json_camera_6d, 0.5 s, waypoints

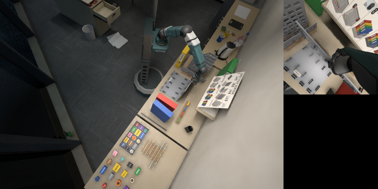R 511 -157 1372, -54 1 84, 67 61 42, 0, tips 20 61 115, 23 73 101, 4 75 106. Base. Camera 2286, 3 -36 -93
{"arm": {"position": [0.511, -0.157, 1.372], "rotation": [0.508, -0.795, 0.331, 0.674, 0.606, 0.423], "gripper": 0.000, "thumb": [0.020, 0.061, 0.115], "index": [0.023, 0.073, 0.101], "middle": [0.004, 0.075, 0.106]}, "base": [0.000, 0.000, 0.000]}

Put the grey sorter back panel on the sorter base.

{"arm": {"position": [0.516, -0.164, 1.374], "rotation": [0.496, -0.801, 0.335, 0.680, 0.598, 0.424], "gripper": 0.000, "thumb": [0.022, 0.068, 0.109], "index": [0.023, 0.072, 0.101], "middle": [0.005, 0.074, 0.106]}, "base": [0.000, 0.000, 0.000]}
